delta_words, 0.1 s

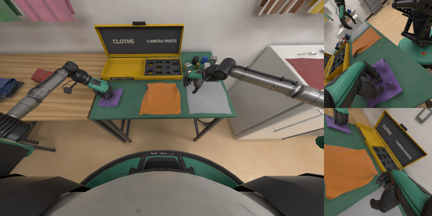R 156 467 396, 0 100 -1, -58 0 82, 46, tips 15 16 124, 21 77 125, 4 77 125, -13 77 122, -27 80 110. L -342 547 389, -8 100 1, -100 -8 1, 11, tips 15 -32 124, 21 -57 126, 4 -58 125, -12 -51 122, -28 -55 109. Base. Head 0 57. Camera 566, 0 87 50, 100 0 0

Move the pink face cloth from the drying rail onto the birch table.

R right 0 close 1t500500500i500500501m500499501r500500500l500500500 L right 3 tipaway 0 close 9t500494500i500506500m500505500r500504500l500505500 B500500500 E501500
